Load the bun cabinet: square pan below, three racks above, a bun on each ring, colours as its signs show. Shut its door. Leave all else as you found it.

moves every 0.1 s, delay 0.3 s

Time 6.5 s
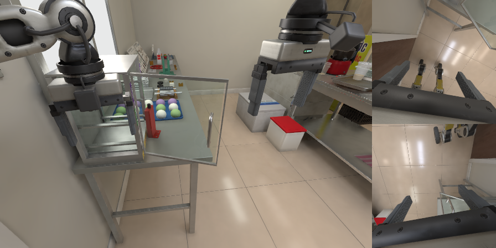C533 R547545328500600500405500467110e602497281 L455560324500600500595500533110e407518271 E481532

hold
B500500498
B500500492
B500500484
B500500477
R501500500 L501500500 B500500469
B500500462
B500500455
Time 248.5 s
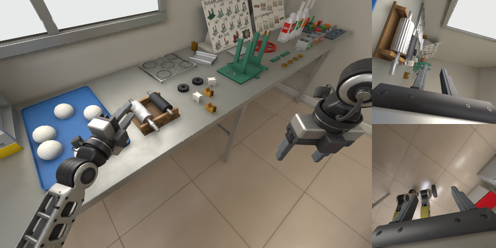C547 R569596304500600500600500494079e621547255 L458589344532499595500400500030e423605217 E503547

B549497445
B539498455
B528499468
B516500482
R499499500 L499499499
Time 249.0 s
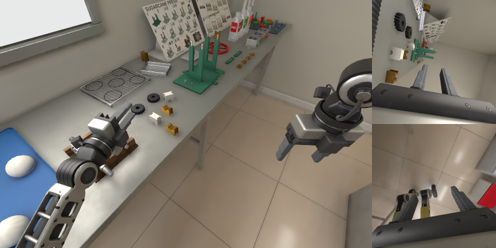C547 R569596304500600500600500494079e621547255 L458589343532500595500400500030e423605219 E503547

L498499498
hold
hold
hold
hold
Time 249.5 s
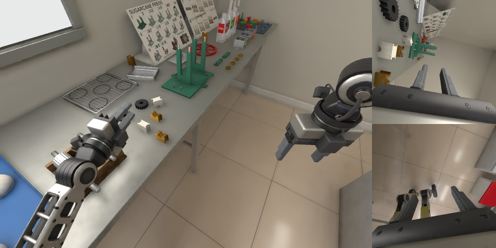C547 R569596304500600500600500494079e622547256 L458589343532499595500400500030e423605223 E503547

L496501505498497499497
L490502511496494497492
L484504519492489494500
L481505522490487493500
L487503515493491495500e523504514
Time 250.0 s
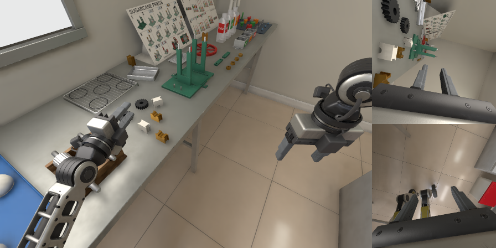C547 R569596304500600500600500494079e622547256 L456589345529501596498400502022e425605223 E503547

Le494500506
Le482498501
L499500500e483498501
L492502510496494497500e504501511
L481505522491487494500
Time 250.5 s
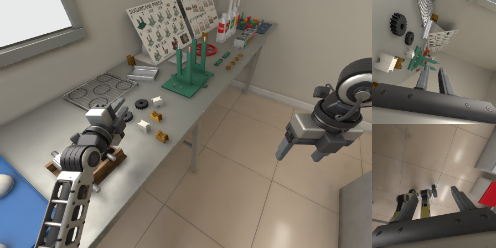C547 R569596304500600500600500494079e622547256 L450591352516510598490401511022e437608230 E503547

L476506527488484492500
L475508527487483491500e529498538
L475508527487483491500e515494541
L475507527487483491500e507491542
L475506526487482491500e509488543
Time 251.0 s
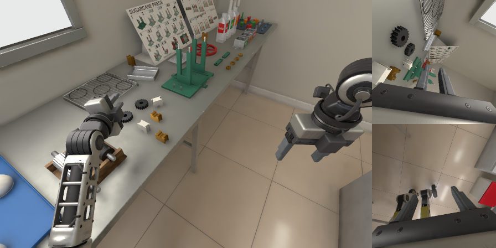C547 R569596304500600500600500494079e622547256 L442593361499523597477405522022e443608239 E503547

L475507525488482491500e513484544
L478509523489484492500
L481512520490487493500
L485520514493491496500
L490528509497495498500
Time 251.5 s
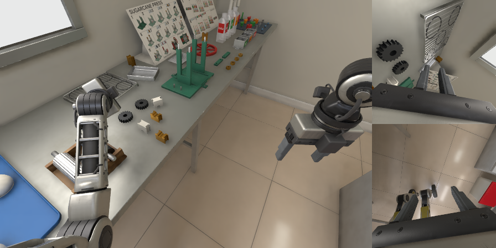C547 R569596304500600500600500494079e622547256 L428597376475547585453418531022e450603262 E503547

L493532505
L493532503500500500500
L495527502
L497519502
L499510501e495502499
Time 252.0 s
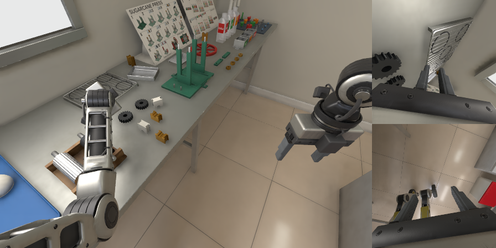C547 R569596304500600500600500494079e622547256 L422611382468555577444423532022e452598271 E503547

hold
L500500499
hold
hold
hold
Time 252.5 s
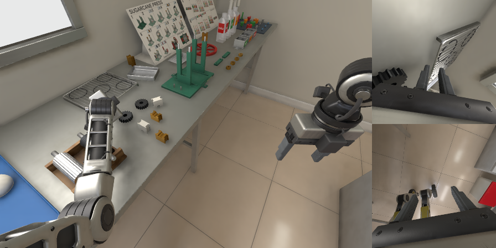C547 R569596304500600500600500494079e622547256 L421617383468555577445423532022e450599270 E503547

hold
L499499500
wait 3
L497504503
L494508506
L491509508499499500500
L489509509
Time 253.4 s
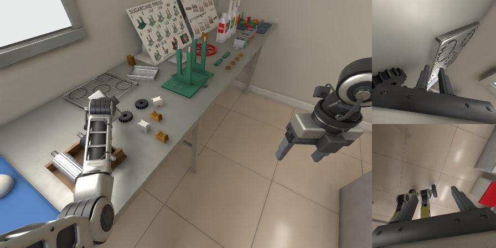C547 R569596304500600500600500494079e622547256 L421617382468555577445423532022e450599270 E503547

L488507507
L490505505
L493502504
L495503503500500500478
hold
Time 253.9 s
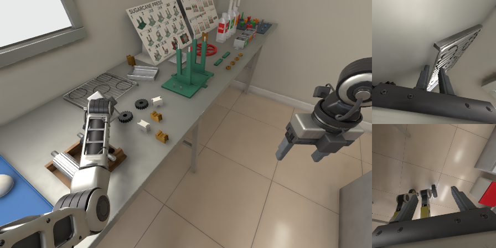C547 R569596304500600500600500494079e622547256 L415622386467556576445423533022e447597274 E503547

hold
hold
L500500500
L501496499501500500500
L502490499502500502500
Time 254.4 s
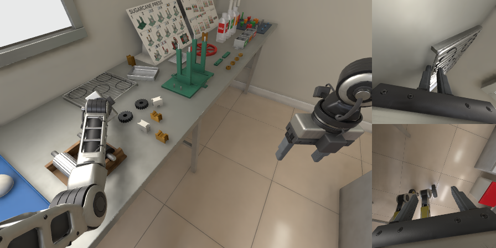C547 R569596304500600500600500494079e622547256 L413622388467556576445423532015e445596275 E503547

L504481498503500504500
L505472498504500505500
L505464498
L505459498500500498500e501495507
L504457499497500494500e499490514
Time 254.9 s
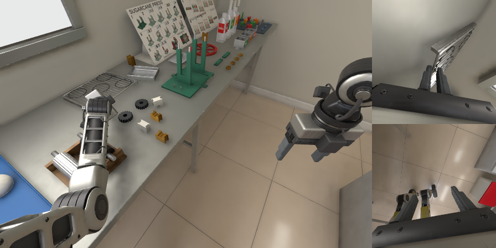C547 R569596304500600500600500494079e622547256 L414618387465552578449419530012e446597274 E503547

L503457499494500490500e499485522
L503457499493500486500e500479528
L503458499492500484500e499473531
L503462499490500481500
L503466498488500480500
